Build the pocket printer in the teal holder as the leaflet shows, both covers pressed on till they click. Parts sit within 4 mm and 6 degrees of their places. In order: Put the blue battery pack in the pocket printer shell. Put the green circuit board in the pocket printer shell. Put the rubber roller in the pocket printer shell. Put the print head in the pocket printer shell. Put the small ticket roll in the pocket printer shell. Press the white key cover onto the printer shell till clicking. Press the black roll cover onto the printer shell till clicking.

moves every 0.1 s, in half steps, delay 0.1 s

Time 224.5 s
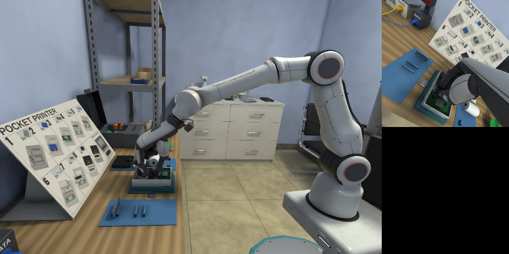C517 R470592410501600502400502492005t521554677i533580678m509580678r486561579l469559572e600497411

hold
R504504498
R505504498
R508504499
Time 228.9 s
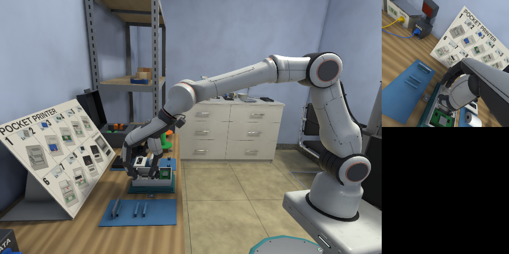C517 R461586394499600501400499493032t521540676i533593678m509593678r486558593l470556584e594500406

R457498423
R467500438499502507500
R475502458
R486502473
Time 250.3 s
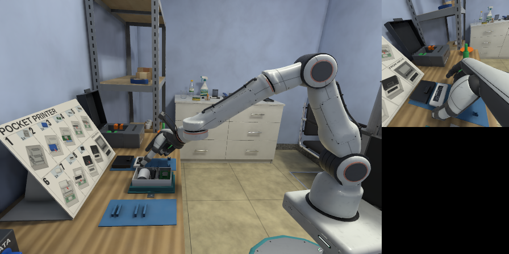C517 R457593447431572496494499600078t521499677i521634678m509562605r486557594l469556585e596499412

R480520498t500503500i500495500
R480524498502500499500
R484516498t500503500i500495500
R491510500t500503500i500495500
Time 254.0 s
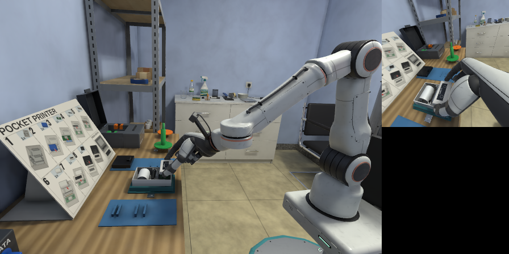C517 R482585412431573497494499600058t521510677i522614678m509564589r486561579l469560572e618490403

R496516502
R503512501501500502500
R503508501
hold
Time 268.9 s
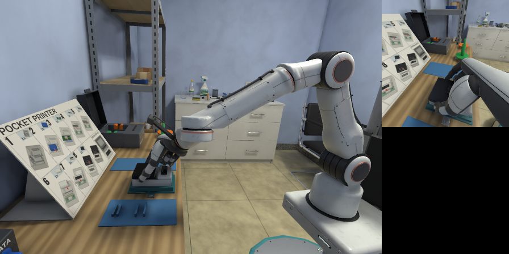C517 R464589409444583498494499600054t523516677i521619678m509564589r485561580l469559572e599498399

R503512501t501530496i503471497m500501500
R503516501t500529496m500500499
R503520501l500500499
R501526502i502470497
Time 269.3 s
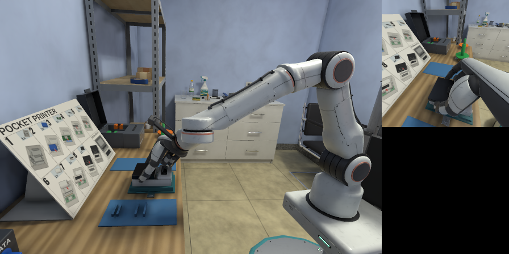C517 R464589409443582498494499600054t524517677i522619678m509564589r486561580l469559573e599498399

R501528502
R501528502
hold
hold
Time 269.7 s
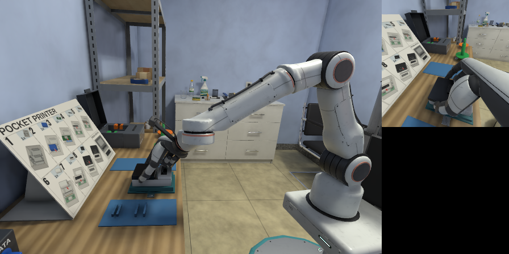C517 R464590409443582498494499600054t525517677i523619678m509564589r486561580l468559572e598498399

R501520502
R501514502
R501510502
R501506502
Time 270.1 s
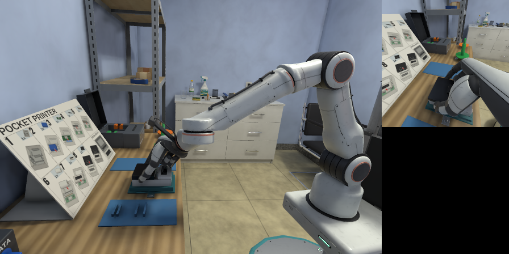C517 R464589409443582498494499600054t524517677i523619678m509564589r486561580l468559572e599498399

R501506502
hold
hold
R501498502500500500500
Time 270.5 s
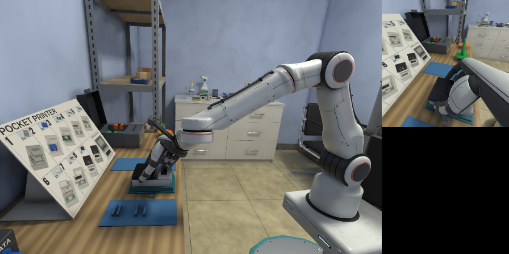C517 R464589409444583498494499600054t524517677i522619678m509564589r486561580l468559572e598498399

hold
hold
R503500501t501529496i502471497
R503498501
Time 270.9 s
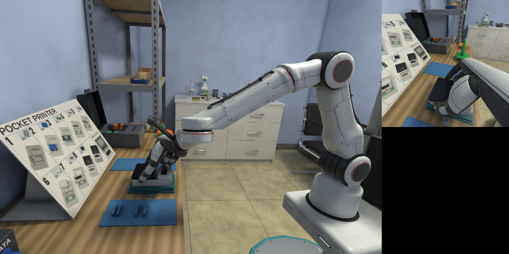C517 R464589409444583498494499600054t523517677i522619678m509564589r486561580l468559572e599498399

hold
hold
hold
hold
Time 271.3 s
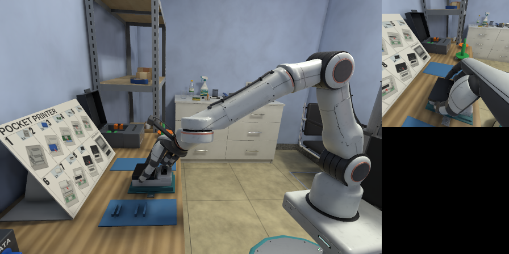C517 R464589409444583498494499600054t523517677i522619678m509564589r486561580l468559572e599498399

R503500501t500515499i501485499
R503504501t500501500i500499500
R503506501499500498500t500499500i500501500
Rt500499500i500501500
R501504502t499498500i500501500r501500500l499500500
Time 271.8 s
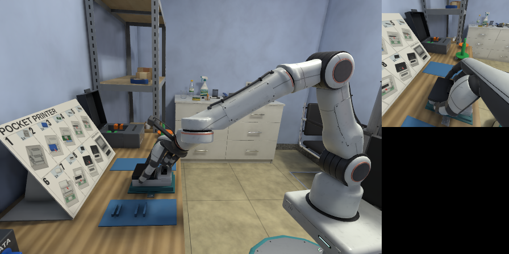C517 R464590409444583497494499600057t524514677i522622678m509564589r486561580l468559572e598498399

Rt500498500i500502500
Rt499489500i500509500m500499506r501497504l500498504
Rt499491500i500508500m500499508r500496505l501499505
Ri500504500m500500508r499497509l502499504
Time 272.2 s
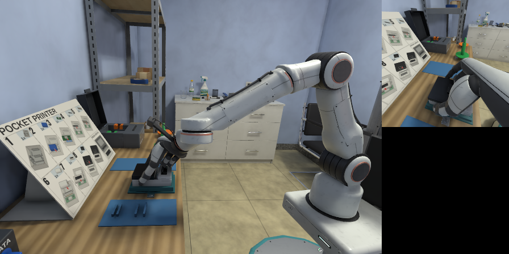C517 R464590410444583497494499600069t523506677i522629678m509563594r487558583l468558575e598498399

Rt499499500i500499500m500500508r499499507l502498507
Rm500499507r500500506l501499505
R502494499m500499506r500500503l500500504
R502492499r500500503l500500503
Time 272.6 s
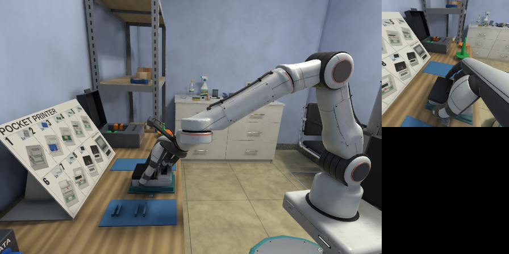C517 R464590409444583497494499600069t522505677i522628678m509562604r486557591l469557582e598498399

R501488502
R501486502r500500502
R503480501l501499501
R504472500m500500501
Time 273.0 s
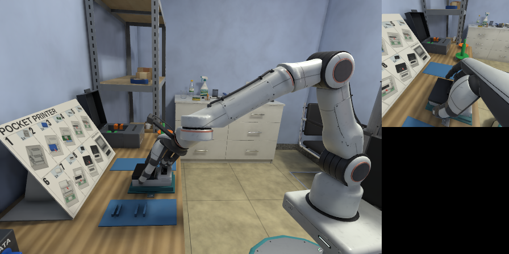C517 R464587410444583497494499600069t522505677i522628678m509562605r486557594l469556584e599498400

R509462500
R522454501
R543446503
R561440504
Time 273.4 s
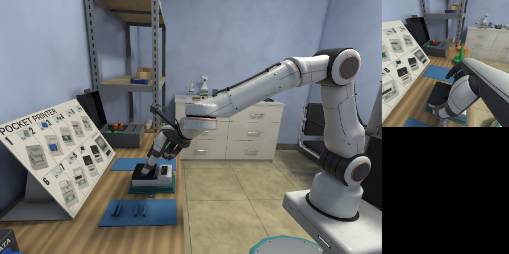C517 R469577410444583497494499600069t522505677i522628678m509562606r486557594l470555585e606494401

R570442505
R571444504
R572444506
R563450505
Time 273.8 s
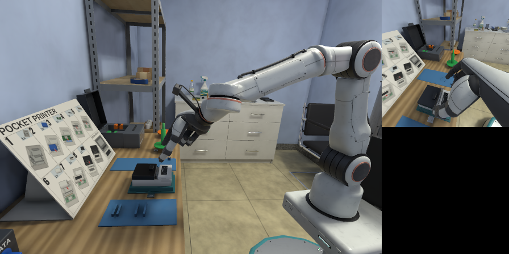C517 R485565411444583497494499600069t522505677i522628678m509562606r486557594l470555585e623489405

R548462505
R529478502
R513490501
hold
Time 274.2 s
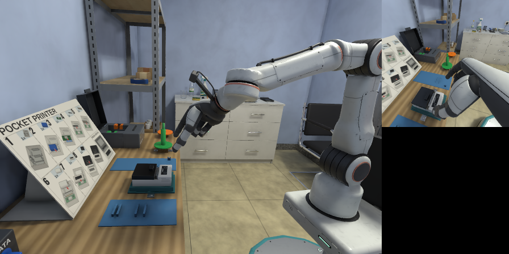C517 R492559411444583497494499600069t522505677i522628678m509562606r486557594l470555585e631488407

hold
hold
hold
hold
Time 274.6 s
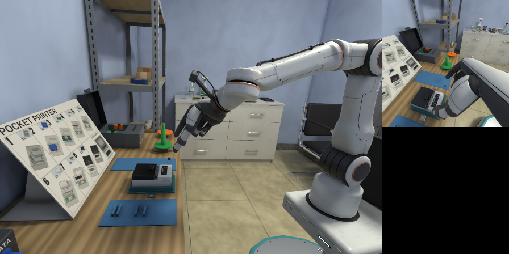C517 R492559411444583497494499600069t522505677i522628678m509562606r486557594l470555585e631488407

hold
hold
hold
hold
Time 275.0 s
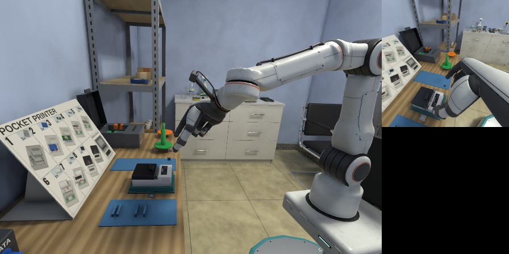C517 R492559411444583497494499600069t522505677i522628678m509562606r486557594l470555585e631488407

hold
hold
hold
hold
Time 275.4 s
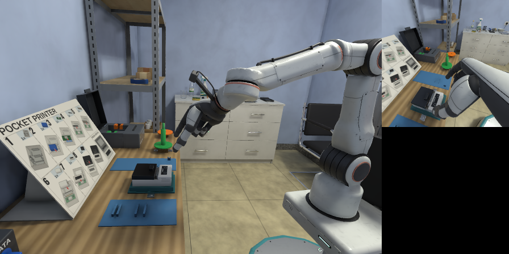C517 R492559411444583497494499600069t522505677i522628678m509562606r486557594l470555585e631488407

done
